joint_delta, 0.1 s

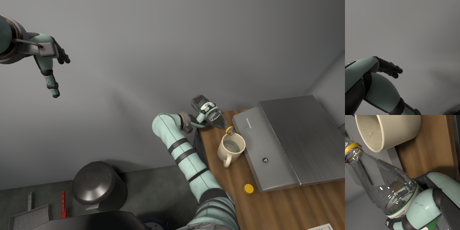R joints 19 22 -20 90 88 123 31, 462 -425 117, 39 -85 34, -8 -40 -91, 36, tips 12 14 104, 18 62 105, 4 62 105. L joints 131 42 -89 112 118 -94 126, 405 -22 404, 0 0 -100, -100 0 0, 81, tips 13 10 103, 18 -89 104, 3 -90 105. Torso joints 292. Camera 82 -214 681, 56 -8 -83, -14 -99 0

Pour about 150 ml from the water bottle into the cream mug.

R503495501487473525408485t503525494i499480495m500488496 L501500500501500500500500
